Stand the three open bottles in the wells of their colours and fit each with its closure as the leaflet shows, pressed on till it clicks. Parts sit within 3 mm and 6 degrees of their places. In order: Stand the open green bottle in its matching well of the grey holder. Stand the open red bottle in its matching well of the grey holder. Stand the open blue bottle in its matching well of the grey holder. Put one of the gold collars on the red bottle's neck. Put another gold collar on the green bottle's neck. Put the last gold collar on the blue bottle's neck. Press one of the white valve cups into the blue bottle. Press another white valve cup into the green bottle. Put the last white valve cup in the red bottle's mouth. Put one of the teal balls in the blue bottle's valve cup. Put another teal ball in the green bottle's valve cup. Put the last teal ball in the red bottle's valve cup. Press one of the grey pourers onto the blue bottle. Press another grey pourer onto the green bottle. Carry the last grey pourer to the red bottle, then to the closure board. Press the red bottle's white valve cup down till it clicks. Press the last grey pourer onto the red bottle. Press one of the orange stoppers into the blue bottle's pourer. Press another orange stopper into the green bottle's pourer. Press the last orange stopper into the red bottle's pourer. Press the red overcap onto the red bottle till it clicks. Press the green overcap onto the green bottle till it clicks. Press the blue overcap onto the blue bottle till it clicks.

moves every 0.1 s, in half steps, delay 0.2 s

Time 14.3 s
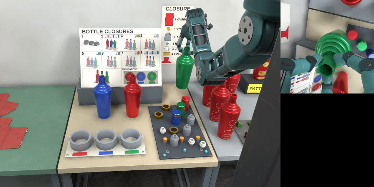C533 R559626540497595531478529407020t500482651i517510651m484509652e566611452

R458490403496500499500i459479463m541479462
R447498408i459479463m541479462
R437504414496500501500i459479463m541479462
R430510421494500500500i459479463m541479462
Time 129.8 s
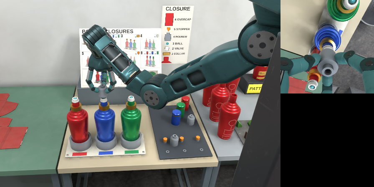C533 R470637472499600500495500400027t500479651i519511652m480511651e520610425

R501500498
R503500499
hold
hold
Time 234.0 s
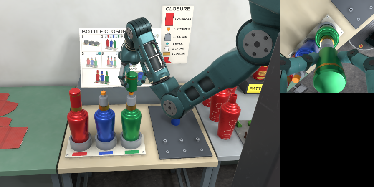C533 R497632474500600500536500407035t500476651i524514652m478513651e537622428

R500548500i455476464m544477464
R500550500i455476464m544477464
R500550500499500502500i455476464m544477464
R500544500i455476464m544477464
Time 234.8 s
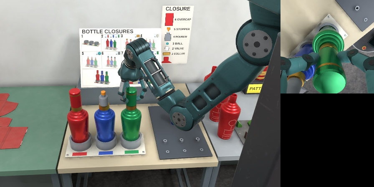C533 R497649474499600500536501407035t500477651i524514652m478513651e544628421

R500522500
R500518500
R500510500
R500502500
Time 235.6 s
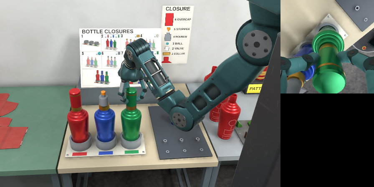C533 R497648474500600499536500407035t500476651i524514652m478513651e544628421

hold
R502494501
hold
hold
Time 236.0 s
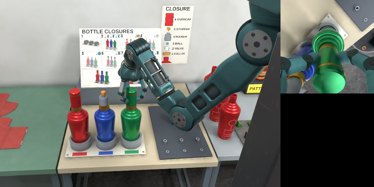C533 R497648474500600500536500407035t500476651i524514652m478513651e544628421

hold
hold
R501502498t500519491i475485487m525486486
R500506500t500499500i499500500m501500500
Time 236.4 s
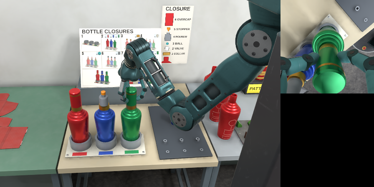C533 R497648474500600500536500407035t500476651i524514652m478513651e544628422

Ri501500500m499500500
R501500498t500499500m499501500
R501500498t500499500i501500500m499501500
R500496500t500498500i501501500m499501500
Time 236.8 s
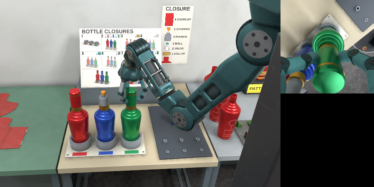C533 R497648474500600500536500407040t500474652i526515652m475514652e544628421

R502478501t500494500i504503500m495503500
R503458499t500493500
R501442498i502501500
R500436500
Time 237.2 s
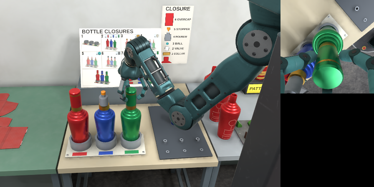C533 R497642474499600500536500407050t500467652i530517652m471517652e542627423

R507444505
R520460509500502500500
R546478520500506500500
R570494531500510500500
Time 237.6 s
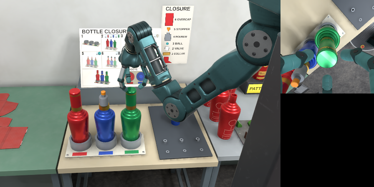C533 R499632475499600500535501406052t500465652i530517652m470517652e538623428

R582518539499512497500
R579540542498514499500
R572560544500516500500
R563570543501516498500
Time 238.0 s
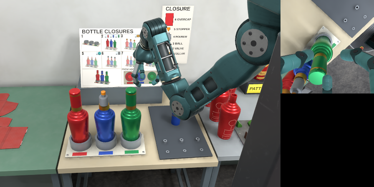C533 R517637484499600500525500403052t500465652i529517652m470517652e547626430

R559574544501516498500
R557578543502516501500
R555580542502516501500
R555580542502516501500
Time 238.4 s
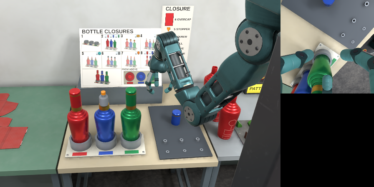C533 R528651492500600499515499401052t500465652i529517652m470517652e557630427

R553580542502516501500
R551582541503516499500
R551582541503516499500
R551580541503516499500
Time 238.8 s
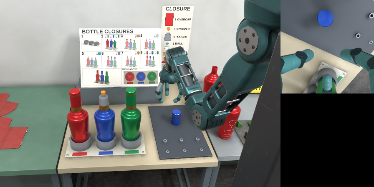C533 R540669502500600499503499400052t500465652i529517652m470517652e563632426

R545570535502514501500
R535556527502512501500
R518530517
R504508506
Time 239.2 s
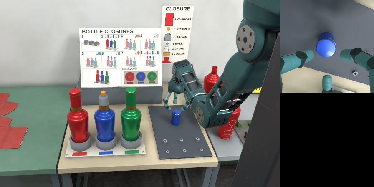C533 R550685509499600499492499400052t500465652i529517652m470517652e566631428

hold
hold
hold
hold
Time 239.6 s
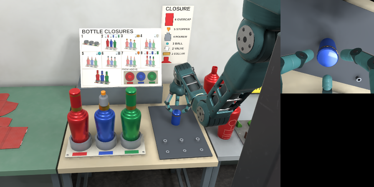C533 R550686510500600500491500400052t500465652i529517652m470517652e566631428

R499522502
R500544500
R500552500
R500550500t500501500i498499500m502499500
R500542500t500504500i496498500m504498500
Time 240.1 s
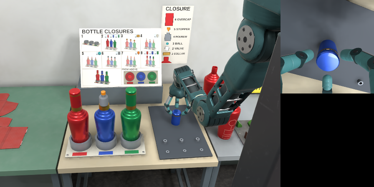C533 R550692510500600500491500400052t500465652i529517652m470517652e566631429

R500530500
R500514500500500500500t500504500i496498500m504498500
Rt500504500i496498500m504498500
Ri496498500m504498500
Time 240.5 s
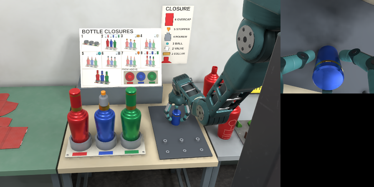C533 R551700510500600500491500400045t500469652i526515652m473515652e566631429

Rt500503501i496498500m504498500
Rt500506499i491495497m509495497
Rt500520491i474485485m526485485
R500498500t500533481i460477469m540477470
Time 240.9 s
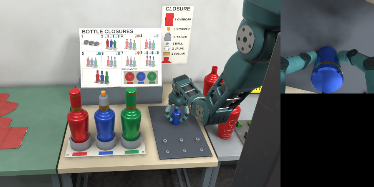C533 R551700510500600500491500400038t500472653i523513653m476514653e566631429

R500482500t500536477i458476464m543475464
R496464499t500535478i459476466m542476465
R481446493t500534479
R464434488500498500500i459477467
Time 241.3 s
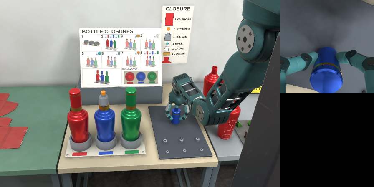C533 R550696510500600500491500400035t500474651i522512651m477513652e566631429

R448428484
R439426481498496499500
R435426480498494499500
R435426480
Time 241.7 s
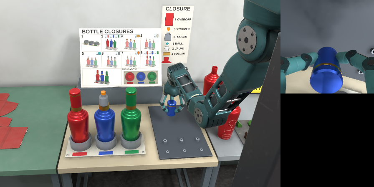C533 R540681506500600500493500400035t500474651i522512651m477513651e562631427

R433428479498496499500
R431428478498496499500
R431428478500496500500
R431430478500496500500
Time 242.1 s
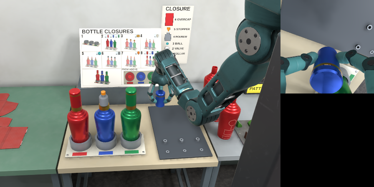C533 R523663501500600500497500400035t500474651i522512651m477513651e555629429

R430432476498496499500
R428432475497496501500
R428432475499496502500
R427434473500494500500
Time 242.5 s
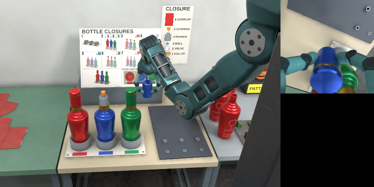C533 R508648495500600500500500400035t500474651i522512651m477513651e545624433

R428438469
R426444464498496499500
R424452457
R422460450500496500500
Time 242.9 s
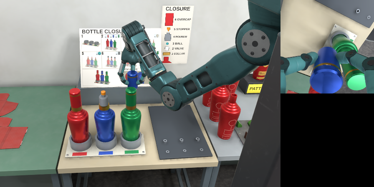C533 R492635488501600500503500400035t500474651i522512651m477513651e533616434

R422472445
R422486443499498502500
R434498447
R449504459500498500500
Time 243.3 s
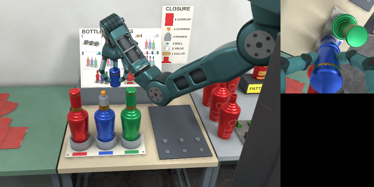C533 R475630476500600500505500400035t500474651i522512651m477513651e522610430

R472504478
hold
hold
Ri459477468m542475465
